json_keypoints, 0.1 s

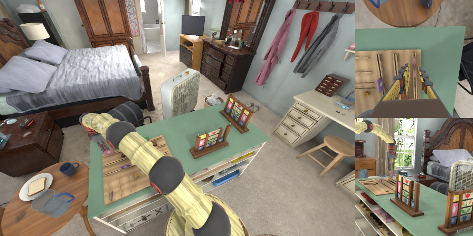R 811 196 121, 0 0 -100, 97 -25 0, 24. Base. Camera 47 143 953, 56 -46 -69, -63 -78 1
{"arm": {"points": [811.1, 196.2, 241.1, 789.3, 201.7, 121.1, 832.2, 190.8, 121.0]}, "base": [0.0, 0.0, 0.000]}

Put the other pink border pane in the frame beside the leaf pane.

{"arm": {"points": [811.3, 196.1, 238.1, 789.8, 201.3, 118.1, 832.7, 190.2, 118.1]}, "base": [0.2, 0.0, 0.000]}
